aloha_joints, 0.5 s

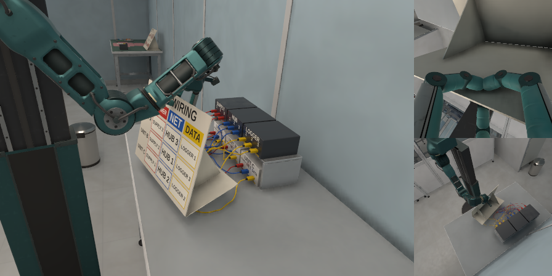R joints -83 29 97 64 -104 155, -29 406 308, -45 -25 -85, 79 -55 -26, 1, tips 0 -6 135, 6 4 134, -11 6 137. Torso joints 827. Base. Camera 755 67 596, -78 46 -42, 50 87 3
[-1.447, 0.507, 1.696, 1.117, -1.819, 2.706, 0.00, 0.000, -0.006, 0.135, 0.006, 0.004, 0.134, -0.011, 0.006, 0.137, 0.827, 0.000, 0.000, 0.000]

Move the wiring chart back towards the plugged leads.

[-1.437, 0.506, 1.619, 1.105, -1.789, 2.630, 0.06, 0.000, 0.009, 0.120, -0.012, -0.007, 0.115, 0.013, -0.007, 0.113, 0.827, 0.000, 0.000, 0.000]
